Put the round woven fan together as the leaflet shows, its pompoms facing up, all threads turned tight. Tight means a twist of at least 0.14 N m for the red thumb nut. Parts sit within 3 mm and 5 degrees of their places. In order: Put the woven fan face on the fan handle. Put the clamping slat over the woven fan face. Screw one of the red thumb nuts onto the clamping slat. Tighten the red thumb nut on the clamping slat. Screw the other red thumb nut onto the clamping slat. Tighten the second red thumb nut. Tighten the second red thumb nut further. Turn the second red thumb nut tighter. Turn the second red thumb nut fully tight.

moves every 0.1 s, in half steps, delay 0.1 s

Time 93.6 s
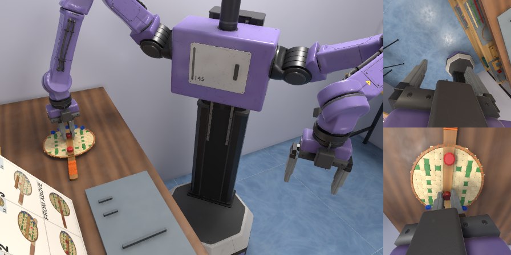C535 R401669466500600499412500452019e431540490 L577622371500600500405500532094e636555429

R500502500500630500500
R500502500500630500500
R500502500501632499500e532508447
R500502500501632499500
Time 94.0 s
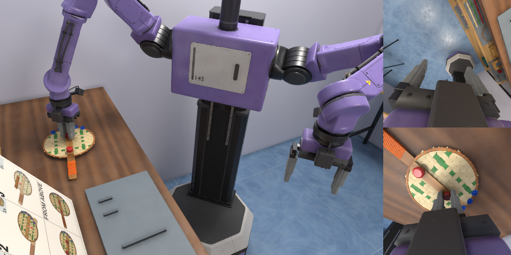C535 R400669466500600499410500544019e437540480 L577622371500600500405500532094e636555429

R500502500501630499500
R500502500501630501500
R499502501500630500500
R499502501500630500500
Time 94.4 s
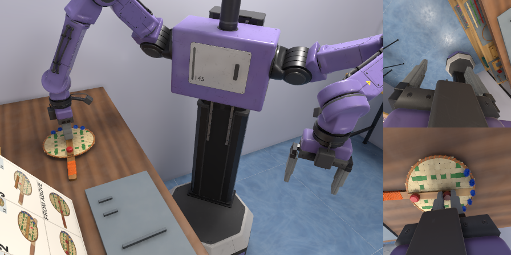C535 R400669466500600500464500593019e442542473 L577622371500600500405500532094e636555429

R499502501500630500500
R501502501500632500500e532522456
R501502501500632500500
R501502501500630500500
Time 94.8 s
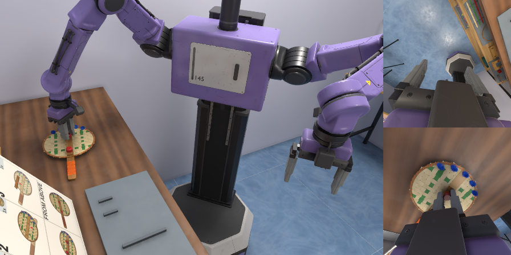C535 R401669466500600500556500583019e449546464 L577622371500600500405500532094e636555429

R500502500501630499500
R500502500501632499500
R499502501500632500500e521522473
R499502501501630501500
